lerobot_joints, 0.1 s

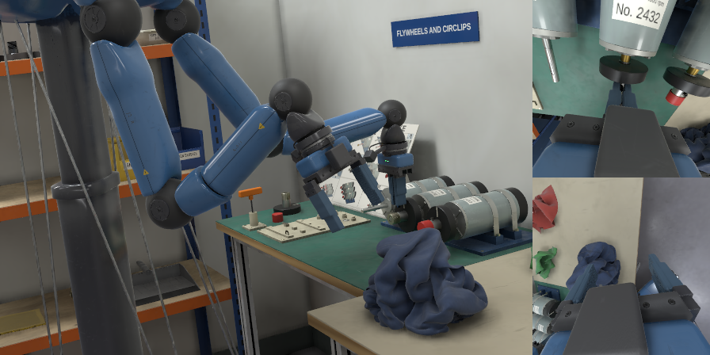R joints 12 6 125 0 -105 33, 506 -306 260, 43 -9 -90, -65 -72 -24, 94. L joints 14 25 76 0 -101 22, 573 337 124, 0 0 -100, 58 -82 0, 7. Torso joints 753. Camera 595 -1547 562, -19 97 -18, 98 17 -11
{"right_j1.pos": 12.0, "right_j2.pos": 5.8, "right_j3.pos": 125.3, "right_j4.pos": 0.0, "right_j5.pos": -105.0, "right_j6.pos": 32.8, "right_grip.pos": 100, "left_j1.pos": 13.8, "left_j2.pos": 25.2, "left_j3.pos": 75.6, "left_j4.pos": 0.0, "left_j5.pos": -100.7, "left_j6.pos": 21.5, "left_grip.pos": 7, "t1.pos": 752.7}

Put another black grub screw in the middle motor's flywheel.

{"right_j1.pos": 12.0, "right_j2.pos": 5.8, "right_j3.pos": 125.3, "right_j4.pos": 0.0, "right_j5.pos": -105.0, "right_j6.pos": 32.8, "right_grip.pos": 100, "left_j1.pos": 13.8, "left_j2.pos": 25.0, "left_j3.pos": 74.4, "left_j4.pos": 0.0, "left_j5.pos": -99.1, "left_j6.pos": 21.6, "left_grip.pos": 0, "t1.pos": 752.7}
